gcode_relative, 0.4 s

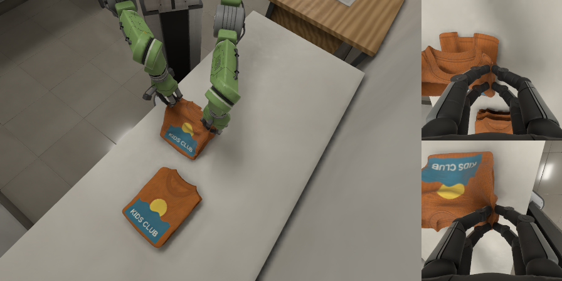R 364 -116 938, 5 16 -99, -80 -59 -14, 1, tips 18 -6 148, 18 11 148, -18 8 148, -18 -8 148. L 514 10 938, -12 3 -99, 81 59 -8, 0, tips 19 6 148, 18 -9 148, -18 -10 148, -18 6 148. Base. Camera 810 -150 1622, -33 18 -93, 30 95 8

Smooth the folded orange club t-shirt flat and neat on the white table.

T1 G91 G1 X16.5 Y-23.5 Z29.2 A0.3 B1.5 C0.0 S0.0
T2 G91 G1 X16.6 Y-23.3 Z28.0 A2.2 B-1.3 C-0.2 S0.0
